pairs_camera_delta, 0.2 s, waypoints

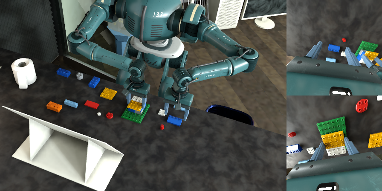R -33 35 1546, -4 72 70, -93 -29 24, 63. L 139 80 1420, -4 72 70, -93 -29 24, 74. Base. Camera 1169, 4 -71 -70

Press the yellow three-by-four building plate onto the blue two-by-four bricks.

R: position x=+0 y=+1 z=+1 rotation rx=+0.4 ry=+0.5 rz=+0.1 grip=+10 | L: position x=-1 y=+1 z=+0 rotation rx=-0.1 ry=+0.1 rz=+0.1 grip=-39 | base forward=+0 left=+0 turn_left=+0.0
